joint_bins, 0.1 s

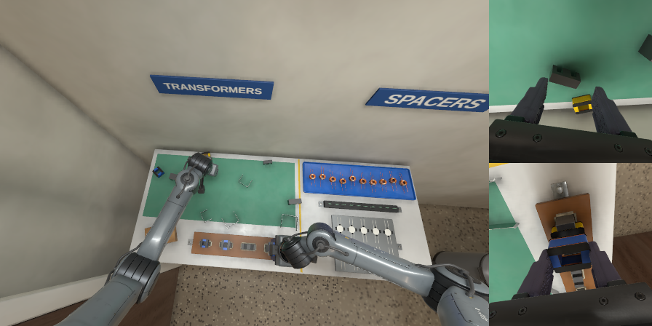R joints 14 43 -70 114 -52 -53 39, 195 -116 881, 1 17 -99, -100 7 0, 50. L joints 12 6 -22 73 -7 -69 13, 522 162 860, 25 4 -97, 25 96 11, 63. Torso joints 626. Base. Head 0 69. Camera 216 0 1733, 36 0 -93, 0 -100 0

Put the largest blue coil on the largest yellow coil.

128 128 128 128 128 128 128 121 137 123 134 111 136 138 135 171 128 128 128 128 128 128
